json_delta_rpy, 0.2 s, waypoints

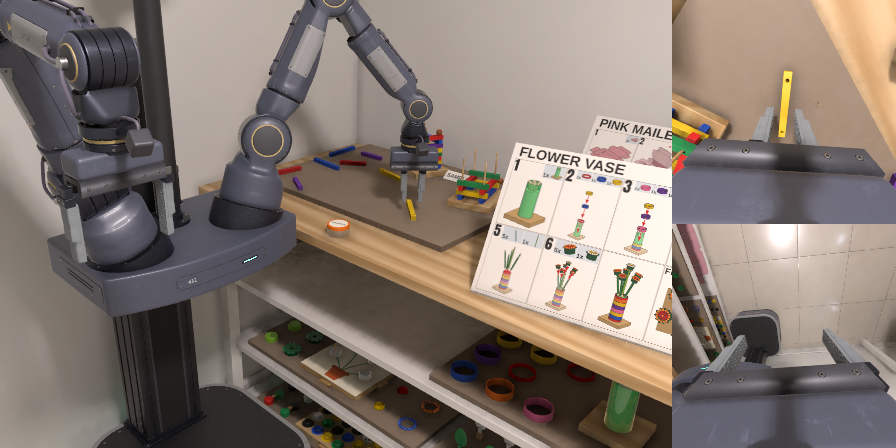R 428 -318 1089, 0 0 -100, 0 -100 0, 110. L 237 511 876, 1 0 -100, -70 -71 0, 28. Base. Camera 1147 -650 1426, -65 65 -39, 70 71 0

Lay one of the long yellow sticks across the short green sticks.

{"right": {"position": {"x": -0.3, "y": 0.0, "z": 0.1}, "rotation": {"roll": 0.0, "pitch": -0.1, "yaw": 0.0}}, "left": {"position": {"x": -0.3, "y": -0.1, "z": -23.6}}, "base": {"forward": 0.0, "left": 0.2, "turn_left": 0.0}}
